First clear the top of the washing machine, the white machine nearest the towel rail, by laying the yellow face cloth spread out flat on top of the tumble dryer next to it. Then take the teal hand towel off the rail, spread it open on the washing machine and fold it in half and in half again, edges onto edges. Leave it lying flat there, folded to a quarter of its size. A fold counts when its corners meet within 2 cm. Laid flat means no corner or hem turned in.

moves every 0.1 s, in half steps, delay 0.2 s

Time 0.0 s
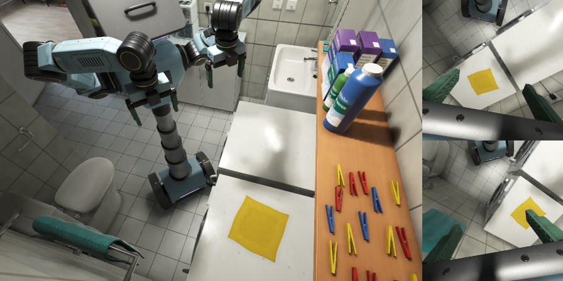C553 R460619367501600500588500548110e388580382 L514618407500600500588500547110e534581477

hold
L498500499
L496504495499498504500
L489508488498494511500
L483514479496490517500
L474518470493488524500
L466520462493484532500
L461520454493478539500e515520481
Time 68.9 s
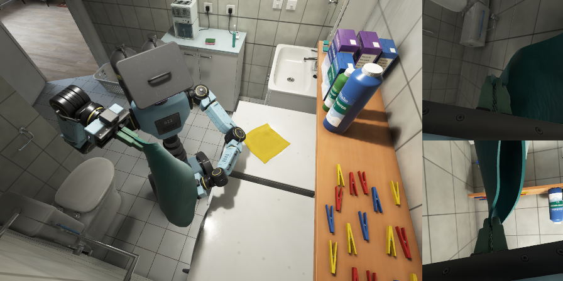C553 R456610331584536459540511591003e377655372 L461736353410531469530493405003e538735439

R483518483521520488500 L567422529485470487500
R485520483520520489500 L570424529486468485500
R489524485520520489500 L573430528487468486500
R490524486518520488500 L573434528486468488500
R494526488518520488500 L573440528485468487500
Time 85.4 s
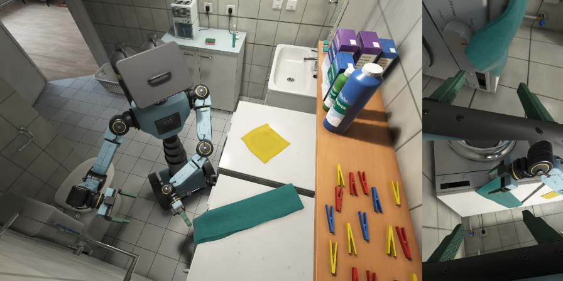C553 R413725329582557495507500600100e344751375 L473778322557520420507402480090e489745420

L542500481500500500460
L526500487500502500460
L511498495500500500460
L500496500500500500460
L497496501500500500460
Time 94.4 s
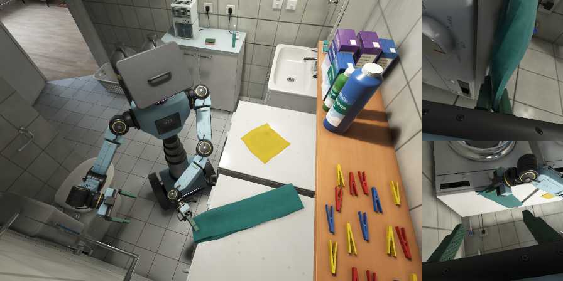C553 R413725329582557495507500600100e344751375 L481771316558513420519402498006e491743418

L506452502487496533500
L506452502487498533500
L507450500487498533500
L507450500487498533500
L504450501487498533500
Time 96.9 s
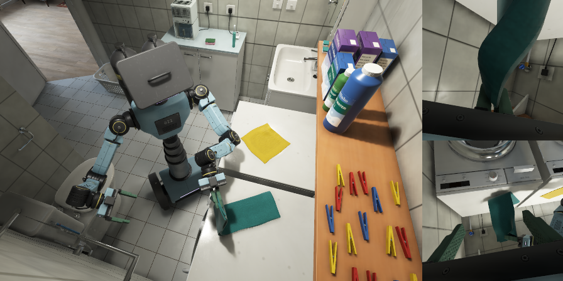C553 R413725329582557495506500600100e344751375 L510712326527532409596502529006e525738429

hold
L500500500
hold
hold
hold
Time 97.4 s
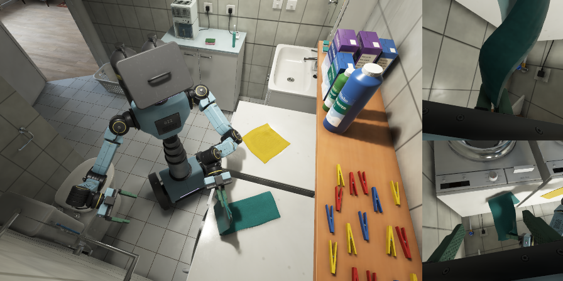C553 R413725329582557495506500600100e344751375 L513713327527532409596503529006e527739431

hold
hold
hold
hold
hold
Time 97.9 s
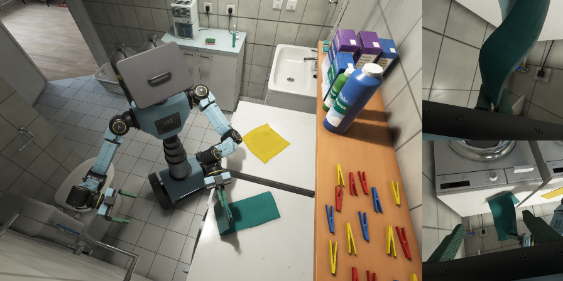C553 R413725329582557495507500600100e344751375 L513713327527532409596503529006e527739431

hold
hold
hold
hold
L518504503500502507500
L538512509501504513500
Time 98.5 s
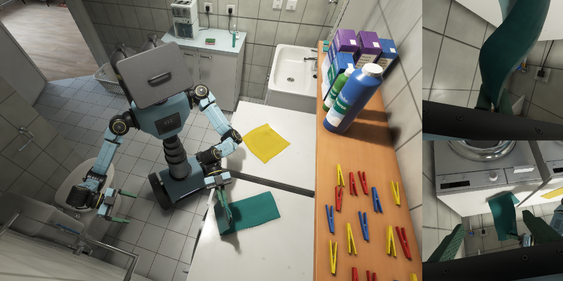C553 R413725329582557495507500600100e344751375 L513713327527532409596503529006e527739431

L560522515499506519500
L572528518497506522500
L577534519497508525500
L575536518499508526500
L575540518500508524500
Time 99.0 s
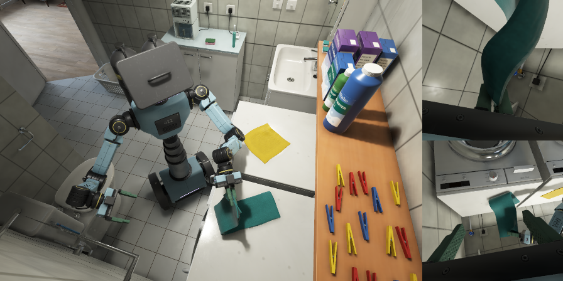C553 R413725329582557495507500600100e344751375 L526718330517535408595518525006e534743440

L571544517499506523500
L570550519499506523500e525512544
L568554518500506522500e523508540
L568558518500504522500
L564562517501504523500
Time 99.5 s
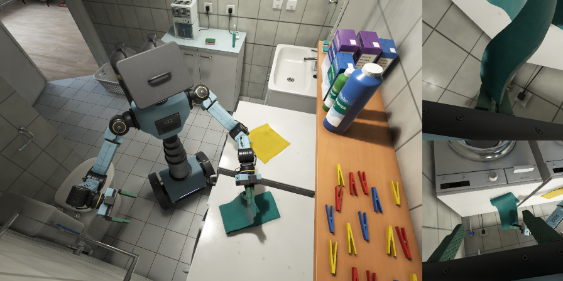C553 R413725329582557495507500600100e344751375 L546730335503537407591538518006e541747452

L560558515501504523500
L554554513501504523500
L551550514501500520500
L551548514501498520500
L549548514501498520500
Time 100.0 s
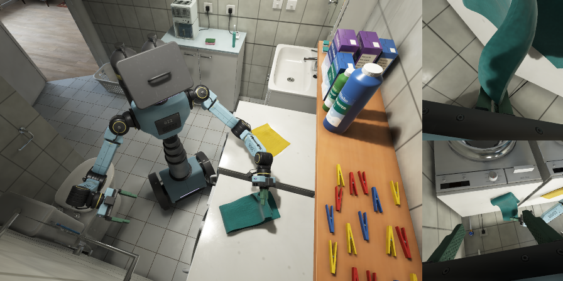C553 R413725329582557495507500600100e344751375 L563745339492537407582556515006e543749457

L541546511502498518500
L527546507502496518500
L515542503501496516500
L506542502502498508500
L503540502
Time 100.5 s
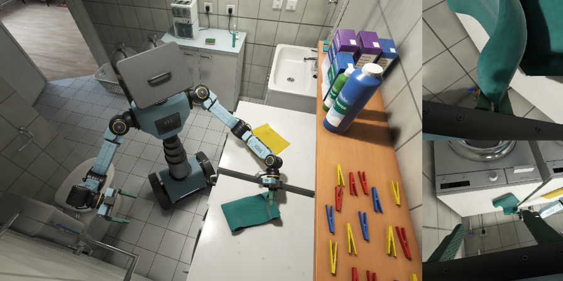C553 R413725329582557495507500600100e344751375 L573758341488536408571569518006e542750456

L500532500501500503500
L498522499
L497516501
L499512502
hold
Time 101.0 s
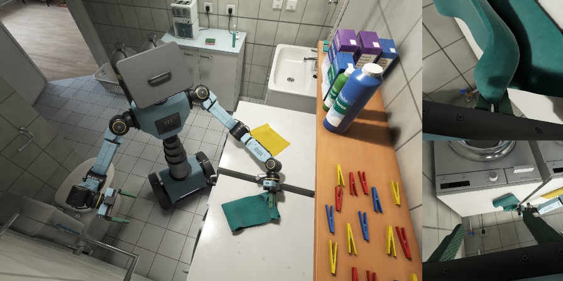C553 R413725329582557495507500600100e344751375 L574765341488535407568571518006e540751455

hold
hold
hold
hold
hold
hold
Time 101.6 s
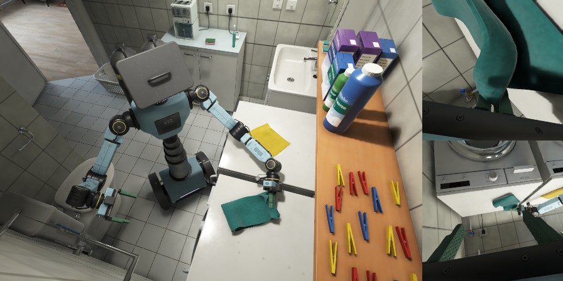C553 R413725329582557495507500600100e344751375 L574765341488535407568571518006e540751455

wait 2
L498502499
L498502496
L499504494503500499500
L500502493
L499502494501502498500
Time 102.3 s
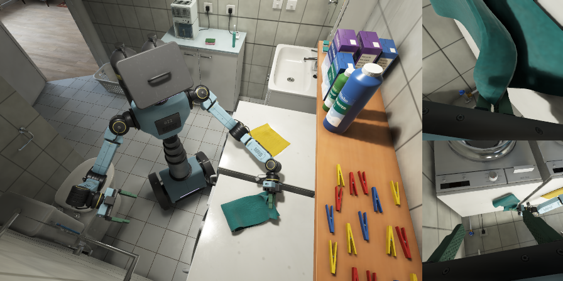C553 R413725329582557495507500600100e344751375 L574766341488536408569570518006e540751454

L501502496501502498500
L501500498
L501498498501500498528
hold
L503496499
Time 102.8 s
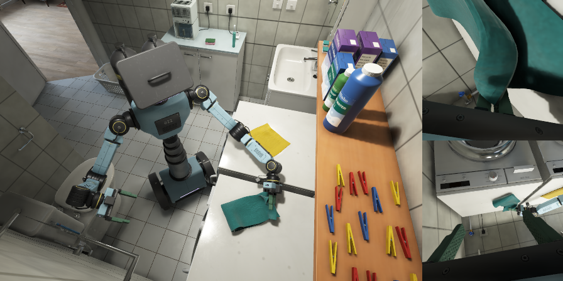C553 R413725329582557495507500600100e344751375 L574766340487537408570570518006e540750452

L504494501
L508494503
L519494508
L531494512
L542494517
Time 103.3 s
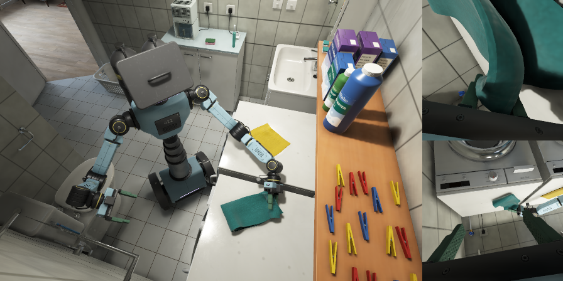C553 R413725329582557495507500600100e344751375 L576765340487537408570569518034e540749452

L546494522
L549488527505500496500
L545482533511500488500
L541464546515500481500
L536450557519500479500
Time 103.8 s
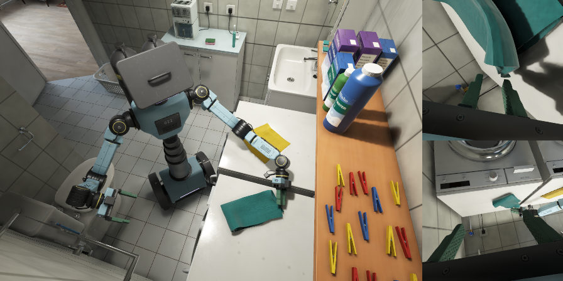C553 R413725329582557495507500600100e344751375 L588762347489541410573566521034e545742453

L527448560522500479500
L515456556523500477540
L504466551525504478540
L496474548526506479540
L491478548526506479540
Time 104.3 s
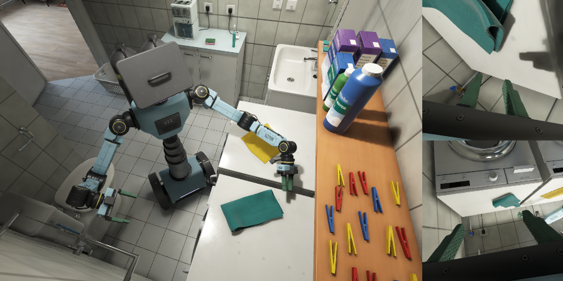C553 R413725329582557495506500600100e344751375 L594750362499560420584544532051e553737465

L489482548528506480535e520472528
L489486548527506482500
L486488549527506482500
L487494540522506486500
L490498529515504489500
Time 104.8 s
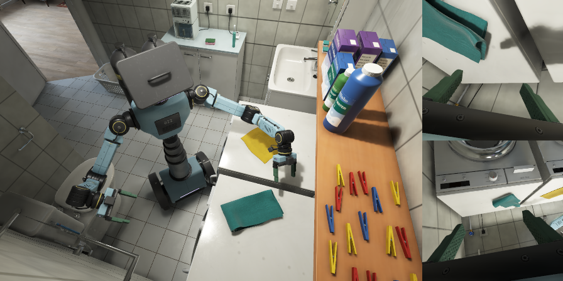C553 R413725329582557495506500600100e344751375 L591746375508578438592519535100e557731473

L494500515509502494500
hold
hold
hold
hold
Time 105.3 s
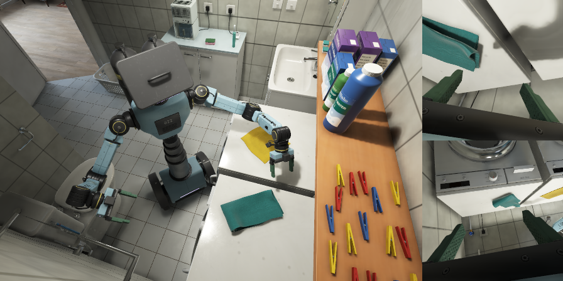C553 R413725329582557495507500600100e344751375 L589746379511582444593511535100e558730475

L505500496497508493500
L510500492496516485500
L517502490493524475500
L519502486491532467500
L519502484491534464500
L517502483491534464500
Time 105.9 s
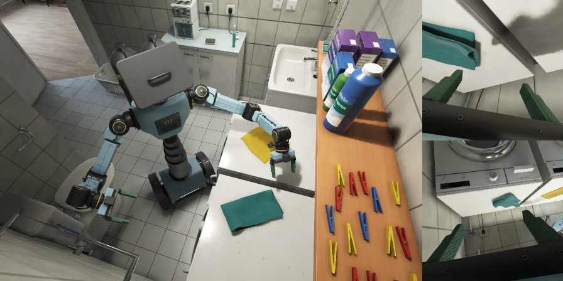C553 R413725329582557495507500600100e344751375 L592746378514578439598499521100e558731476

L514502483489534466500
L513504485489534466500
L512506482491532464500
L511506481491532464500
L508506481491534464500
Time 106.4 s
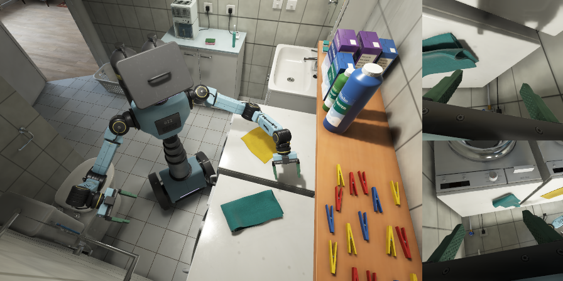C553 R413725329582557495507500600100e344751375 L596746373516566427594467491100e558733478

L507506483491534464500
L508508481489532463500
L506508480490530462500
L503508478490526459500
L498508474491524457500
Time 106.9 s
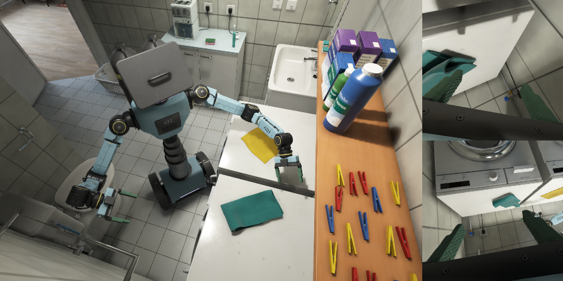C553 R413725329582557495507500600100e344751375 L598748368513555418574439471100e557736478

L493510471489522456500
L488512468489520456500
L484514467489520456500
L481514468489520456500
L482518470489520456500
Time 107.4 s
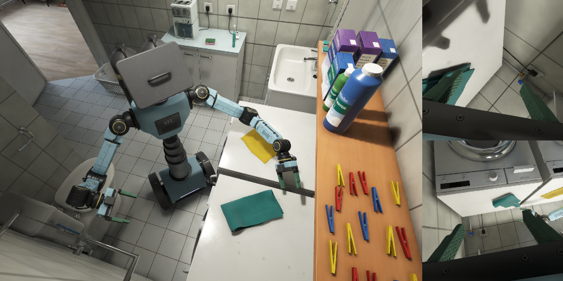C553 R413725329582557495507500600100e344751375 L597751360513540409533412466100e554741474

L481520475488520458500
L481526482492514470500
L483530486495508482500
L485526490
L489522495
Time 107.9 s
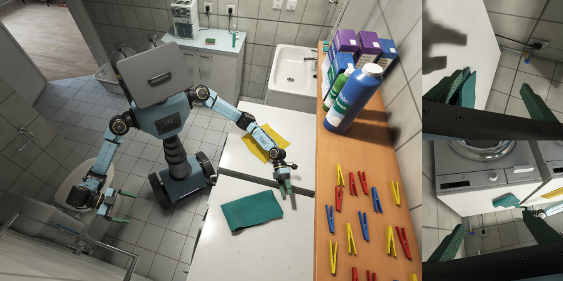C553 R413725329582557495507500600100e344751375 L592756353510527404496404473100e549748471

L494512498
hold
hold
L499502509500502500500
L495502518
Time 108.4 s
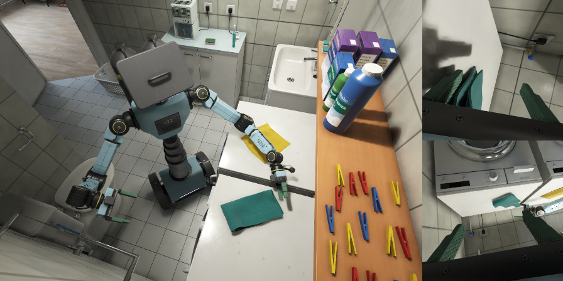C553 R413725329582557495507500600100e344751375 L590760352509526404494404473100e548750470

L491502523500504500500
L489502524500506500500
L484502513
L479502502500504500500
L476500493
